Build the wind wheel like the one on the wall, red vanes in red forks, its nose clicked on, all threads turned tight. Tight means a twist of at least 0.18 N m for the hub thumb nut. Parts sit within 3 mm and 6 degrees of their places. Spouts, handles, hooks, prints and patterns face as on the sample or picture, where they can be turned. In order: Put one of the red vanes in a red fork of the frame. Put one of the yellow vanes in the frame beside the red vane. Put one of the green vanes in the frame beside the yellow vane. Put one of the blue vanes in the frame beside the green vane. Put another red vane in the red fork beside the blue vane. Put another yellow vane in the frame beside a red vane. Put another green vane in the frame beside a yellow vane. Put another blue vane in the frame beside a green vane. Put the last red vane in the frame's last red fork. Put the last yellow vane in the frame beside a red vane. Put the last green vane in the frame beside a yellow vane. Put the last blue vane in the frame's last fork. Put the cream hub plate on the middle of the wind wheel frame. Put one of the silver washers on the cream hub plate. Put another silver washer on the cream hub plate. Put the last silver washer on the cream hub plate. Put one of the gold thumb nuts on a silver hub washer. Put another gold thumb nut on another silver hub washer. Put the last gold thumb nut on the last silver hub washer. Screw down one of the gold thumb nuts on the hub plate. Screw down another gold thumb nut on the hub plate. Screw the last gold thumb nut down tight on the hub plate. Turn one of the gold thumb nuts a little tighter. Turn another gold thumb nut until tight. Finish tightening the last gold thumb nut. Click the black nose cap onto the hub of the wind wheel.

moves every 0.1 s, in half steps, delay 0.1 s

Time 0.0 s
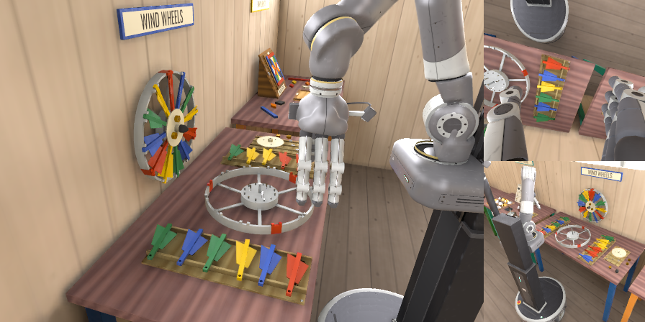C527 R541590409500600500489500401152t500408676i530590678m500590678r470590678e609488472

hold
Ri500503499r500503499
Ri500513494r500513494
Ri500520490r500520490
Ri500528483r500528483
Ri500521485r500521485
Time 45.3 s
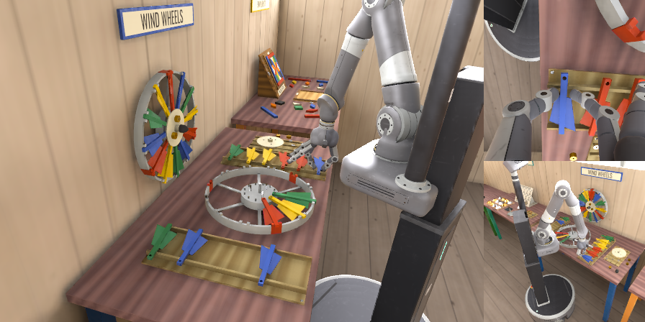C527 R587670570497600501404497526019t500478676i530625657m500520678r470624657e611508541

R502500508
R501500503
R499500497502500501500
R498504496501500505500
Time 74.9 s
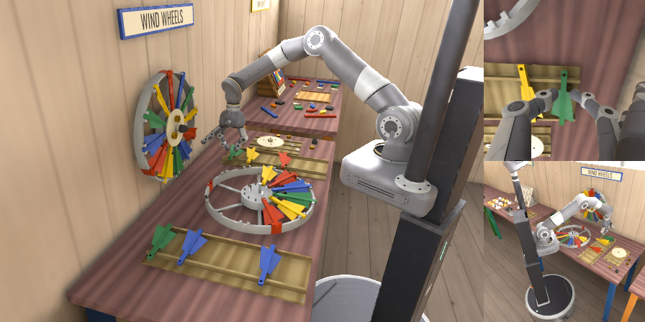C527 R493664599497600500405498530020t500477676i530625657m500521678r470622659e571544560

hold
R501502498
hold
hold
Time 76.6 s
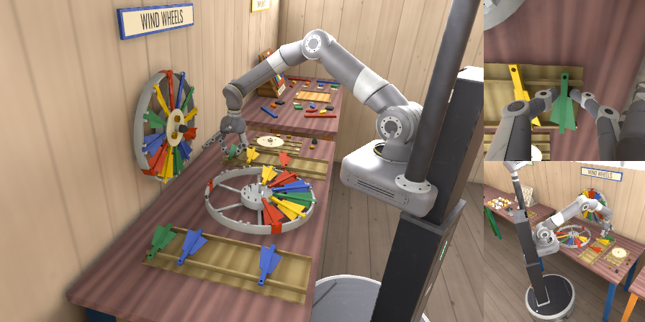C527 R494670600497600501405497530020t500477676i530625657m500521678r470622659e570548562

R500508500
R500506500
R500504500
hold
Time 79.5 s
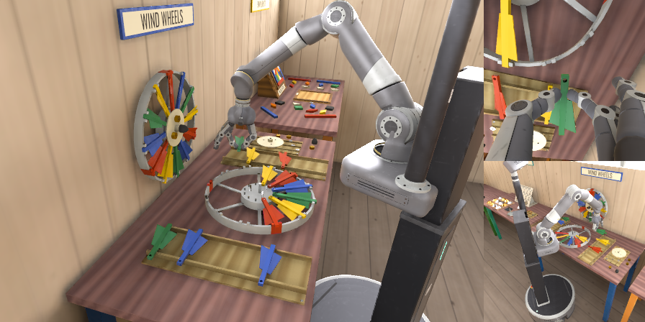C527 R503650574496600502400496508008t500483675i530595676m500514678r470601674e582523547

R536500405501478498500r500498501
R536500405500476500500r500498501
R531508409500478500500
R530520420499480497500t500510496m500483493
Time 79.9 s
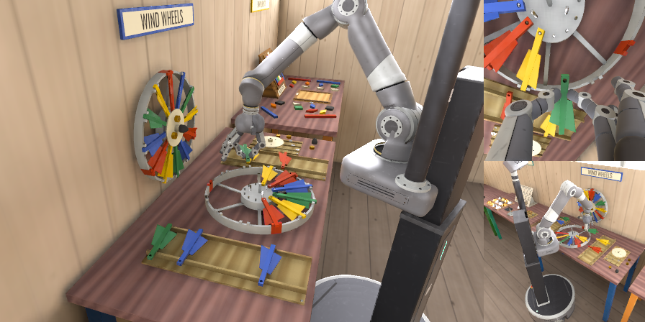C527 R511650552496600502401496490008t500482675i530594677m500514678r470598675e586515539

R522532437499484497500t500509497m500485494r500499500
R515540458500490500500
R508538477r500499500
R504530493t500511496i500500499m500483493r500498501
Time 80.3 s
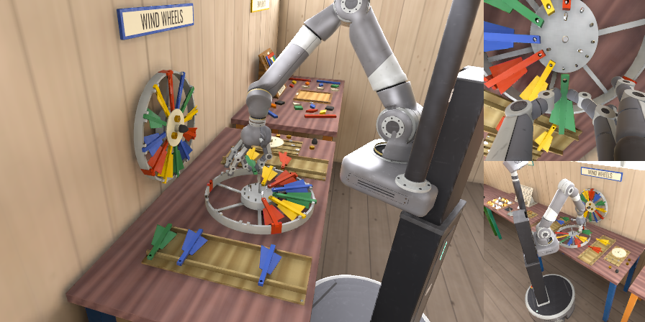C527 R516657538496600502402497478008t500482675i530594677m500514678r470597676e584514535

R500518500t500509496m500485493
hold
Ri500501500
hold
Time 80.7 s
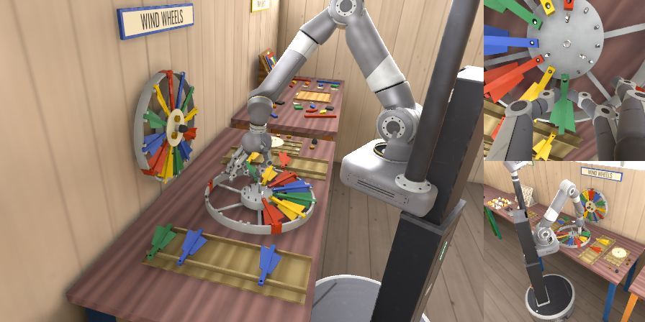C527 R516661537496600502402497478008t500482675i530594676m500514678r470595676e582516535

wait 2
R500504500
R501508498502498501500
R501512498504498500500
R501514498
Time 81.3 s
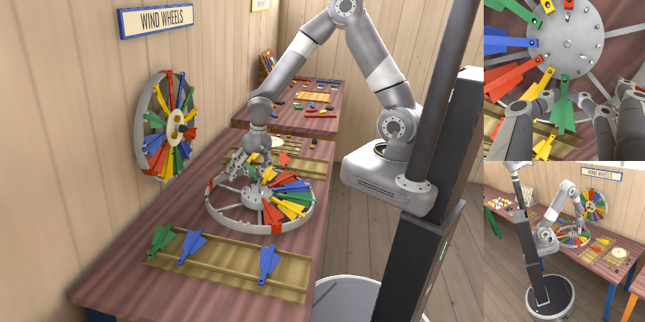C527 R516662537496600502403496478008t500482675i530595676m500514678r470595677e581516535

R500514500502500501500
R500514500502500501500
R500512500
R500510500
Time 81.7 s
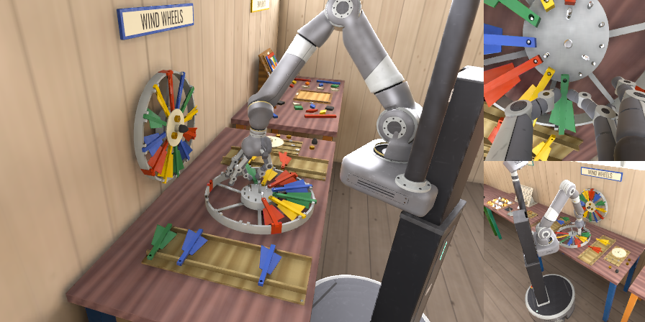C527 R516665537495600504403497477008t500482675i530595676m500514678r470595677e579517534

hold
hold
hold
hold
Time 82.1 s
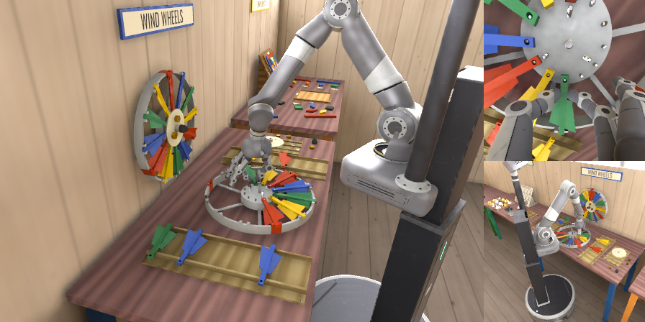C527 R516667537495600505403497477008t500482675i530595676m500514678r470595677e578518535

Rt500505498m500492497
R501498498t500499500m500499500
Rt500498500m500501500
R499498497t500497500m500502500
Rt500497500m500503500
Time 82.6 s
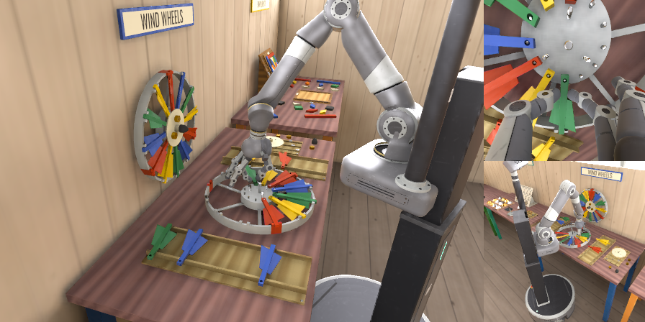C527 R516666536495600505403497477012t500480675i530595676m500516678r470595677e578518534

hold
Rt500499500i500507497m500503500r500507497
Ri500517491r500517491
R500498500i500517490m500502500r500521487
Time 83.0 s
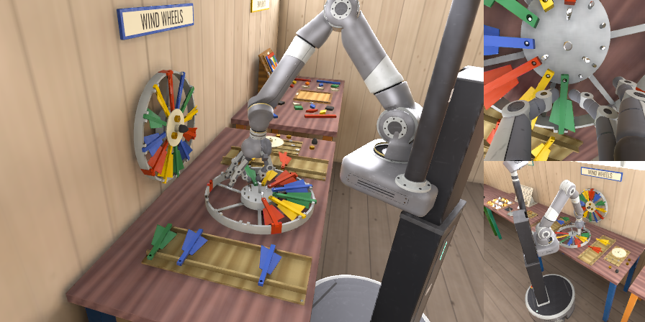C527 R516666536495600505403497477017t500478675i530598675m500519678r470599675e578518534

R500486500t500499500i500516489r500518488
R499470497i500515489r500513490
R495452485500502500500i500511491r500509493
R484440468500504500500i500507494
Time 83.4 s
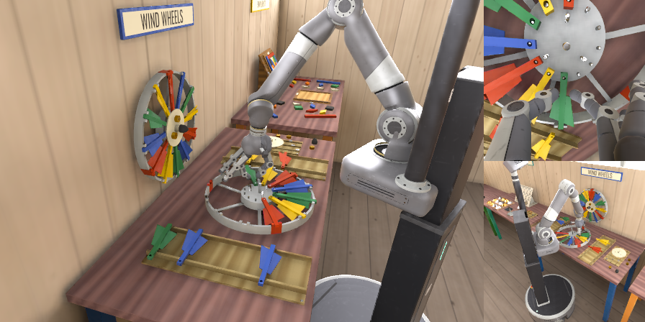C527 R516662536495600505403497477019t500477676i530620661m500520678r470621661e580516533

R471444446500508500500r500502498
R461458427498512499500r500502498
R455476414498514499500i500501499r500503497
R451492405497514501500
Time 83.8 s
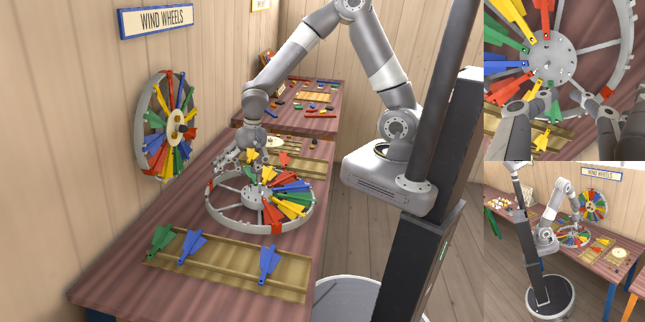C527 R508651522496600505401496485019t500477676i530624657m500520678r470622660e582512526

R450498402497514501500e458518473
R449500404497514501500r500504496
R451500405497514501500
R450500402497514501500
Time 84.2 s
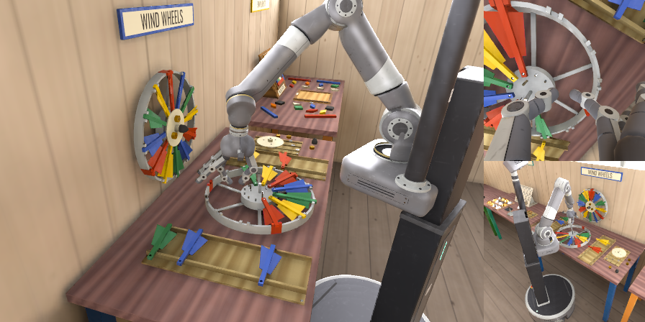C527 R497650501496600504400496496020t500477676i530624657m500520678r470622659e573515519

R450500402499514502500
R449500404499514502500
R450500402497514501500
R451500405497514501500
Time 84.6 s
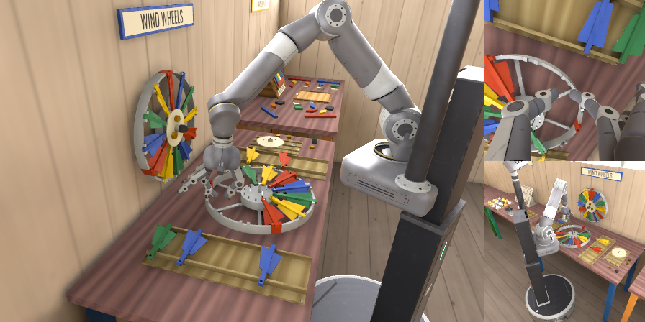C527 R485650479496600503400496507020t500477676i530624657m500520678r470622659e563521509

R451500405497514501500
R450500402497514501500
R449502404499514502500
R451508408499514502500
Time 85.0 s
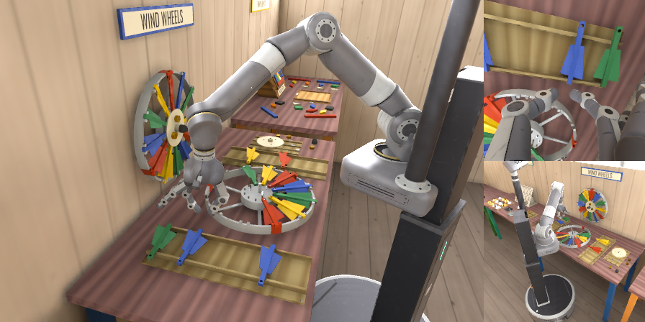C527 R474650457497600502402497519020t500477676i530624657m500520678r470622659e553530498

R457524413499512502500
R461542427499510502500
R473552447498508503500e470558469
R484552468498506503500
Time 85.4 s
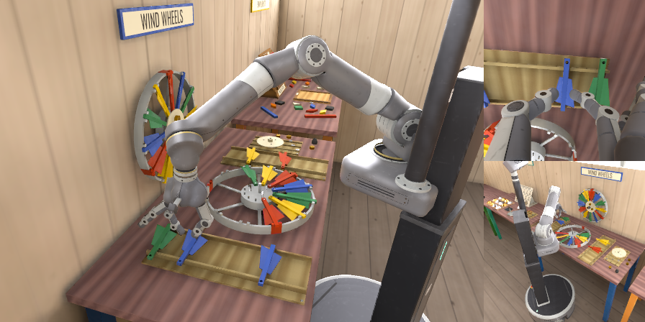C527 R465657439498600502404497528020t500477676i530624657m500520678r470622659e544544484

R492538486
R498524496
R500512500
R501504503
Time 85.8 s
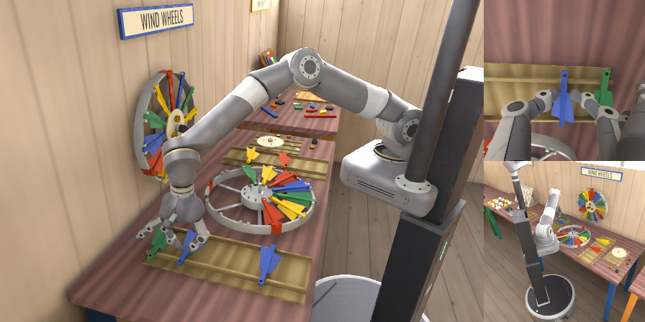C527 R463665436497600502405496530020t500477676i530624657m500520678r470622659e541551481

hold
hold
hold
R500504500
R500510500
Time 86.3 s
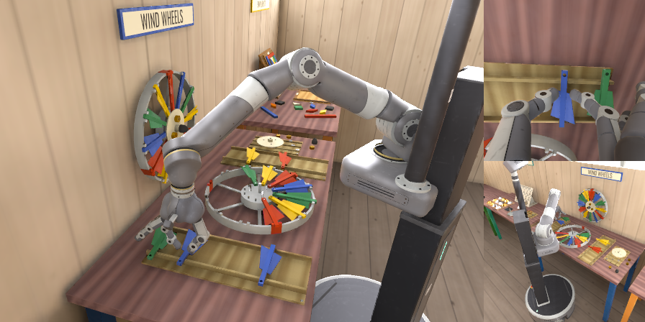C527 R463665436496600501405496530020t500477676i530624657m500520678r470622659e541551482

R500514500
R500516500
R500514500
R499512502
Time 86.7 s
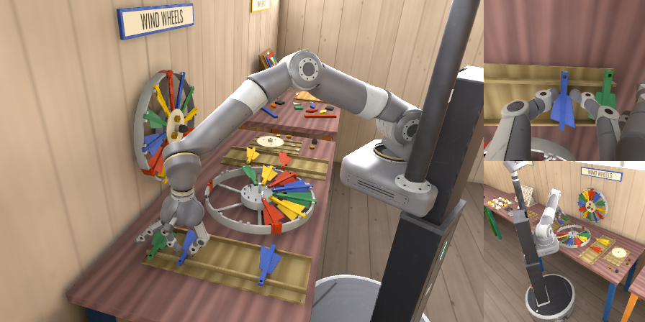C527 R463668436496600501405496530020t500477676i530624657m500520678r470622659e540553481

R501506505
R504502509
R501500505
R499500497
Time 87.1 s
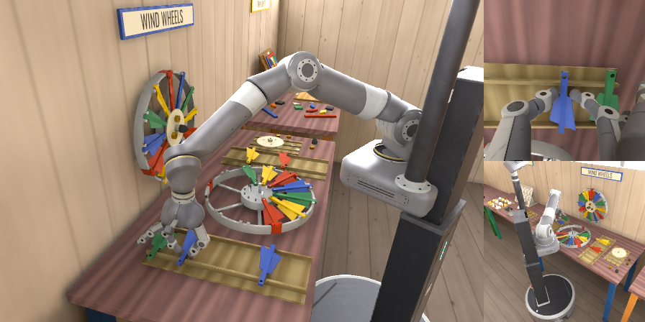C527 R463670437496600501405496530020t500477676i530624657m500520678r470622659e540553482

R500504496
R501508498501500503500
R502508501501500505500
R500506500
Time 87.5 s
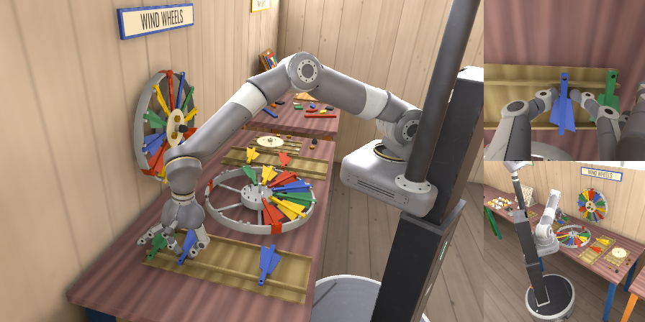C527 R463671437496600502405495530020t500477676i530624657m500520678r470622659e540554481

hold
hold
hold
hold
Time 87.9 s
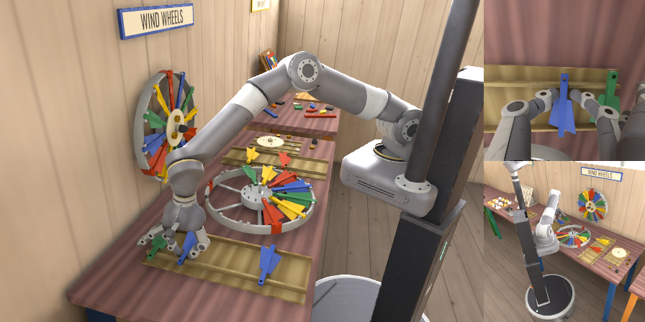C527 R463671437494600502405494530020t500477676i530624657m500520678r470622659e540553481

Rt500504500m500495500r500503498
hold
Rt500504500m500495500
Rt500504501m500495500
Rt500499500m500499499
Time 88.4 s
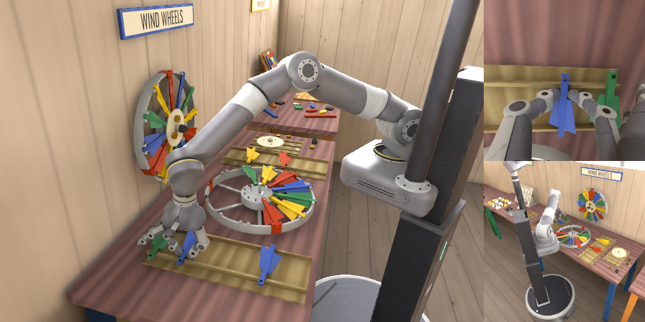C527 R463671437494600502405494530012t500481676i530624657m500516678r470624657e540553481

Rt500507497i500497503m500487494r500497502
Rt500515493i500495505m500475488r500493506
Rt500522490i500493506m500468483r500492506
Ri500492506r500492506
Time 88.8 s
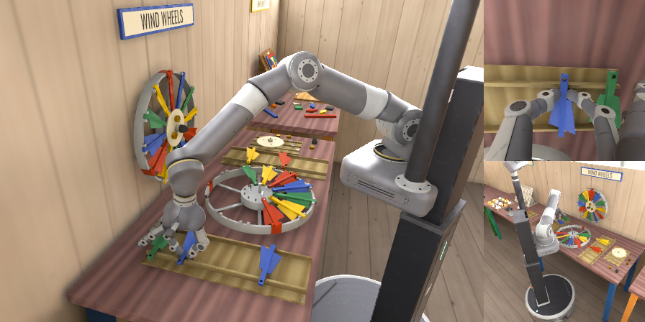C527 R463672437494600502405494530008t500482675i530622660m500513677r470620661e540553481

Ri500492506r500492506
Ri500492506r500492505
R502496501i500492505r500492505
R502490501i500492505r500492505
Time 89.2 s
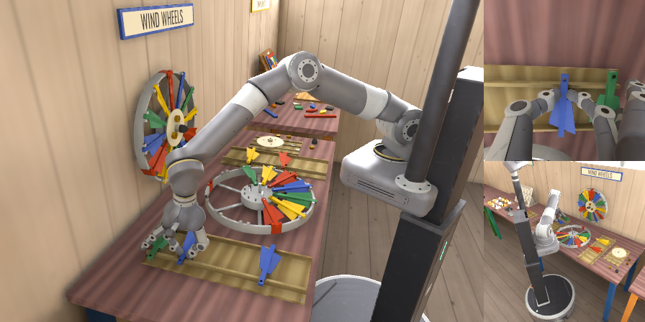C527 R463671437494600502405494530007t500482675i530612667m500513677r470610668e540553481

R500480500i500492505r500492504
R503464506500498500500i500492505r500492504
R510448519500494500500i500493504r500493504
R518438538500488500500
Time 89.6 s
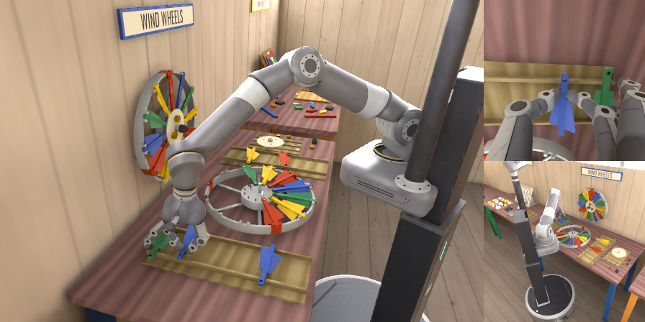C527 R464666438494600502404493528007t500482675i530602673m500513677r470600673e541550482

R524432555500482500500t500521490r500495503
R530440568501478498500
R535456580501476498500i500498501
R538476586501474498500
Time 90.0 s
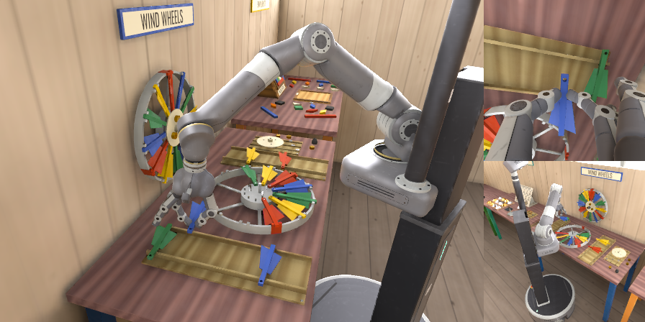C527 R469652451493600501401493514007t500483675i530599675m500513677r470595676e548537491

R540490592501472498500
R541498593501470498500
R542500596501470498500e534472566
R542500596501470498500e534476566
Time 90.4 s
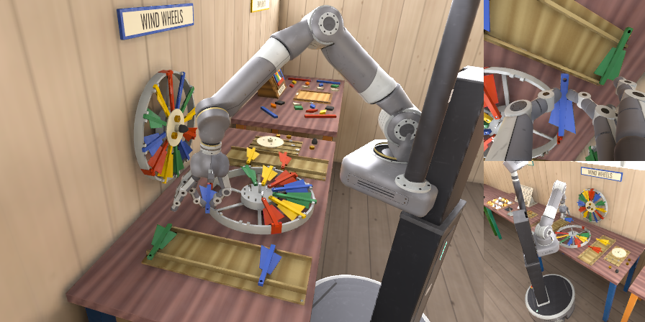C527 R479650471493600500401493491007t500483675i530597676m500513677r470595676e557527505

R542500596501470498500e535476559
R542500596501472498500e538478554
R543500594503472499500e539482552
R542498596503470499500e542484552
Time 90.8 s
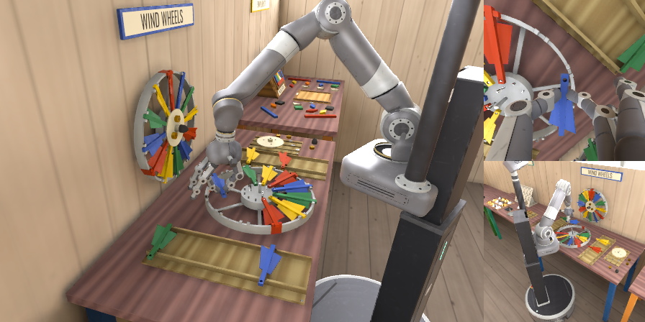C527 R488650492493600499405493469007t500483675i530597676m500513677r470595676e565521518

R540498595501470498500
R540500595500470500500
R543502594500472500500
R541508590501472498500
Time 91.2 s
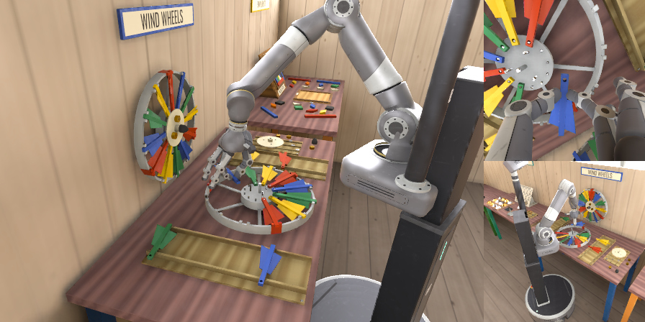C527 R498650513493600498415493447007t500483675i530597676m500513677r470595676e575518530

R536520583501474498500
R528532564501480498500
R520540541503488499500
R511540520502494501500
